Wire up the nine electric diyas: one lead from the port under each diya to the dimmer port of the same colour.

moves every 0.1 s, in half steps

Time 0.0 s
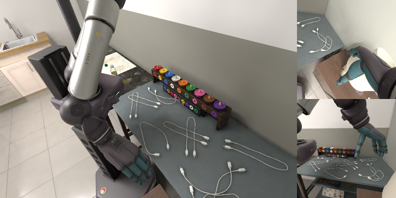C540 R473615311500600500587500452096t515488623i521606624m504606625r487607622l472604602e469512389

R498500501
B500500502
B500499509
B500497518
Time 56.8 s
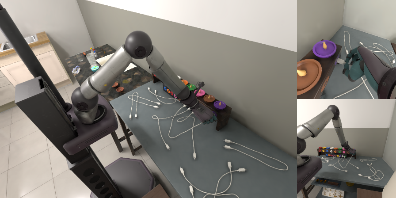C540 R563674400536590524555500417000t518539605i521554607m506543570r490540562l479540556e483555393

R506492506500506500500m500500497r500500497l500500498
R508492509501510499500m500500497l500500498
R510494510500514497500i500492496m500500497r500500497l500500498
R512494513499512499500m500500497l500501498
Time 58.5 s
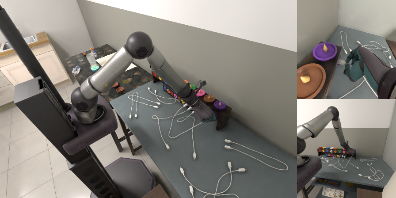C540 R564674401538590519546499411000t515540605i519554607m506545563r490543556l478542551e484556395

hold
R510494510
R510496510
R511496512501500499500
R514496515501504499500
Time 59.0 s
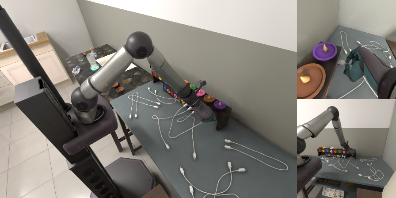C540 R564674401538590520546500411000t515540605i519554607m506545563r490543556l478542551e484556395

R515494516500506500500
R518494519500508500500
R519494520500508500500
R522494520501506499500
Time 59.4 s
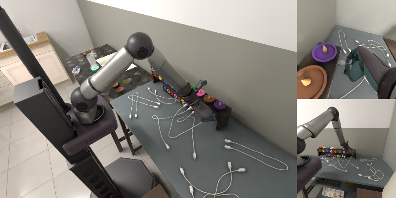C540 R564674401539590517541500409000t514540605i519554607m506545563r490543556l478542551e484557396

hold
R522494520501500499500
hold
hold
hold
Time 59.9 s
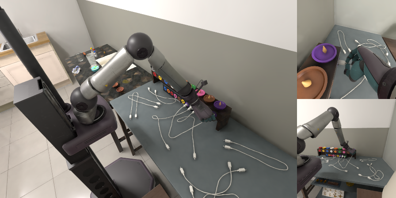C540 R564674401539590517539500408000t514540605i519554607m506545563r490543556l478542551e485558396

R517494515500488500500
R511494509500478500500
R506496503500470500500t504507496i501492495m500499502r500500502l500500501
R500496500501472499500t504498500i500501499m500500506r500498506l501497503
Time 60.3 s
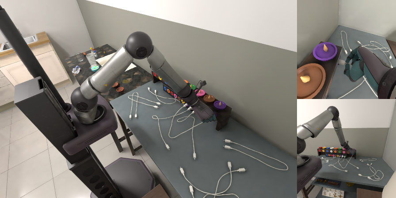C540 R564674401538590520547500412000t514540605i519554607m506545563r490543557l478542551e484556395

R499496499500480500500t503492503i499508501m500499509r500498505l501498507
R496496498t503491503i499509501r500498507
Rt502492503i499508502m500499505l500500504
R493496496t500497500i499504501m500500502r500500502
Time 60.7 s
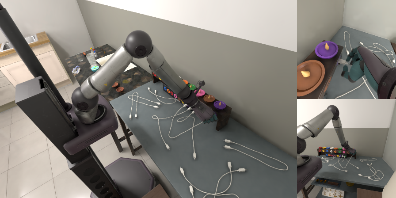C540 R564674402536590524555500416008t518530608i518563608m506543573r490540565l479539558e483555394

R492490494t500500499i499500500m500500502r500500501l500500501
R490486493i500499500
R481476488r500500501
R469468479500502500500
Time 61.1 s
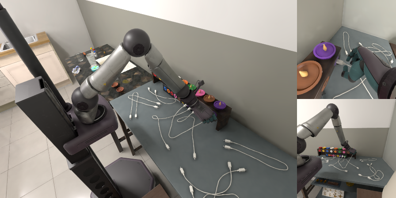C540 R563672400536590523555500416007t518531607i518563608m506544574r490540566l478539559e482553393

R457462469500510500500
R449464460500522500500
R452474458500542500500
R459486459500560500500
